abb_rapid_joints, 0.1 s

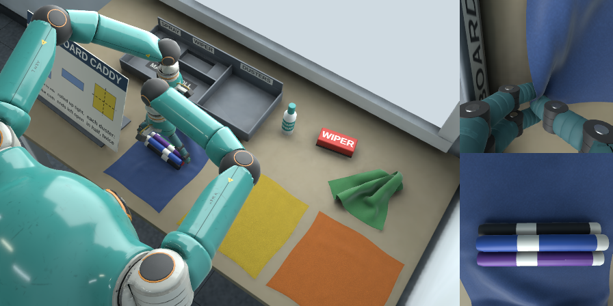R joints 101 16 -71 82 77 -91 -4, 441 110 56, 1 -1 -100, 1 100 -1, 126, tips 0 -83 141, 12 83 141, -12 83 141. L joints 117 53 -113 81 -69 60 -136, 565 196 30, -4 0 -100, -100 0 4, 0, tips 0 3 145, 12 -5 148, -12 -1 146. Torso joints 410. Base. Camera -84 -482 1264, 43 30 -85, 61 -79 3
T_ROB_R: MoveAbsJ [101.4,16.3,-71.4,81.9,76.9,-91.3,-3.6], vmax, fine, tool0;
T_ROB_R: g_MoveTo 126.1;
T_ROB_R: Set_thumb [0.0,-82.7,140.6];
T_ROB_R: Set_index [11.5,83.0,141.5];
T_ROB_R: Set_middle [-11.5,83.0,141.4];
T_ROB_L: MoveAbsJ [116.6,52.9,-113.2,81.3,-69.1,60.1,-136.0], vmax, fine, tool0;
T_ROB_L: g_MoveTo 0.0;
T_ROB_L: Set_thumb [0.0,3.3,145.0];
T_ROB_L: Set_index [11.5,-5.4,147.8];
T_ROB_L: Set_middle [-11.5,-1.1,146.2];
Set_torso [409.6];
Set_base [0.0,0.0,0.0];

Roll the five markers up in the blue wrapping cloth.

T_ROB_R: MoveAbsJ [102.1,20.2,-69.7,84.3,78.6,-93.0,-5.7], vmax, fine, tool0;
T_ROB_R: Set_thumb [0.0,-83.7,140.6];
T_ROB_R: Set_index [11.5,82.5,141.2];
T_ROB_R: Set_middle [-11.5,82.2,141.1];
T_ROB_L: Set_thumb [0.0,-22.3,128.6];
T_ROB_L: Set_index [11.5,18.0,134.8];
T_ROB_L: Set_middle [-11.5,18.3,135.1];
Set_base [0.2,-0.1,0.0];
